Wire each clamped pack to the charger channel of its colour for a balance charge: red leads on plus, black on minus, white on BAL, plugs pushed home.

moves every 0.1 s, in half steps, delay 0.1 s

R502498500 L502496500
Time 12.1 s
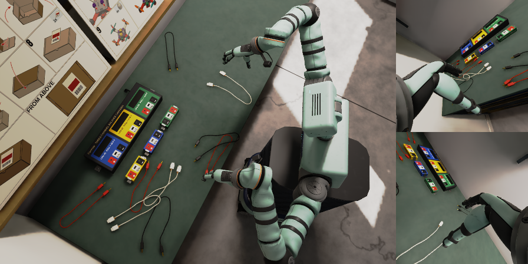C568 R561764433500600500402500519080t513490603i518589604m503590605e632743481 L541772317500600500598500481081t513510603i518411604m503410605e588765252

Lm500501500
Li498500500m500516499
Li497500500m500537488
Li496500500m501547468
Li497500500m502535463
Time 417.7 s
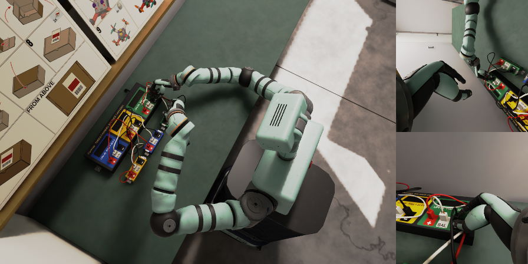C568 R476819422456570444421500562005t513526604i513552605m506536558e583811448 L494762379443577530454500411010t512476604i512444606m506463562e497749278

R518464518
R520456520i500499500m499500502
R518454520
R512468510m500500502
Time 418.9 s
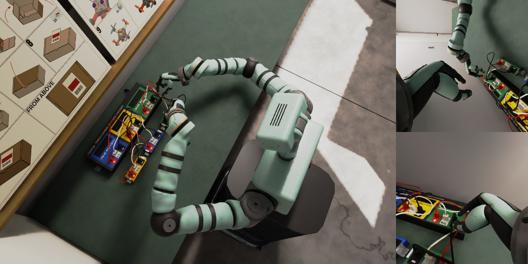C568 R487803417466581452414494551008t512525604i513554605m505536562e584800454 L494762379443576530454500411010t512476604i512444606m506463562e497749278

R540466435528478489500
R542464435528478489500
R542464433528476491500
R542466433528476491500
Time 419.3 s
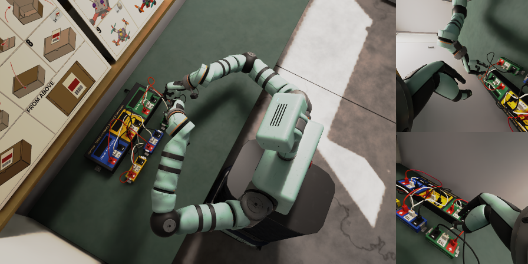C568 R496797403479592467406491534008t512525604i513554605m505536562e579790454 L494762379443577530454500411010t512476604i512444606m506463562e497749278

R542464433528478489500
R542464433528478489500
R542466435526478491500
R542466433526478491500
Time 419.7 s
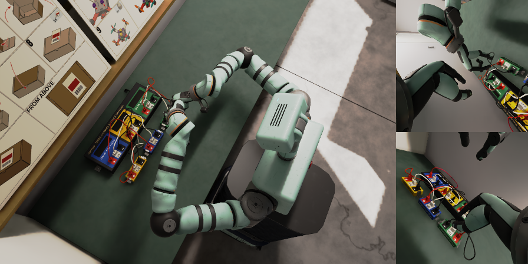C568 R506790389490598485402493516008t512525604i513554605m505536562e571776450 L494762379443577530454500411010t512476604i512444606m506463562e497749278

R542466435528478491500e461438459
R537470443524480491500
R531474449520484492500
R525478461516488494500
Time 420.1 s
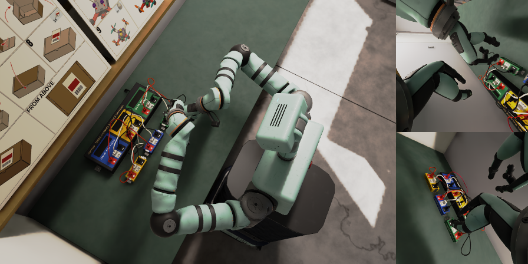C568 R513785378497600502400497502008t512525604i513554605m505536562e565765444 L494762379443577530454500411010t512476604i512444606m506463562e497749278

R519484472510490494500
R512490486
R506496496502498500500
hold
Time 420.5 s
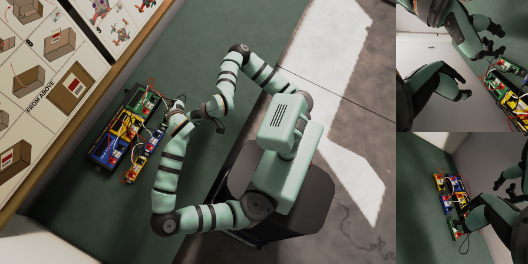C568 R516782373499600509400500496008t512525604i513554605m505536562e563757438 L494762379443576530454500411010t512476604i512444606m506463562e497749278

hold
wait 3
R504496502
hold
hold
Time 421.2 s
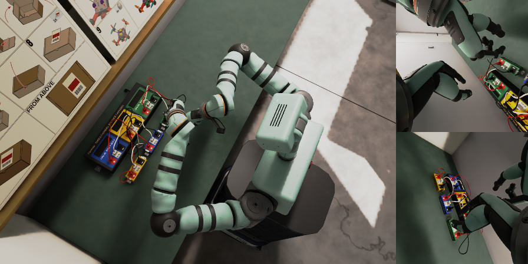C568 R516782373499600509400500496008t512525604i513554605m505536562e563757439 L494762379443576530454500411010t512476604i512444606m506463562e497749278

hold
hold
hold
hold
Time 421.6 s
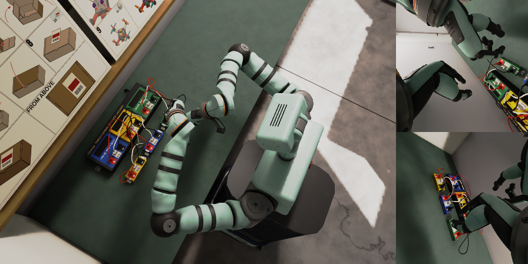C568 R516782373499600509400500496008t512525604i513554605m505536562e563757439 L494762379443576530454500411010t512476604i512444606m506463562e497749278

hold
hold
hold
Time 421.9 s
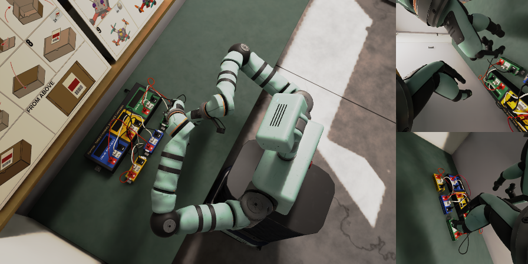C568 R516782373499600509400500496008t512525604i513554605m505536562e563757439 L494762379443576530454500411010t512476604i512444606m506463562e497749278

hold
R502498500
done
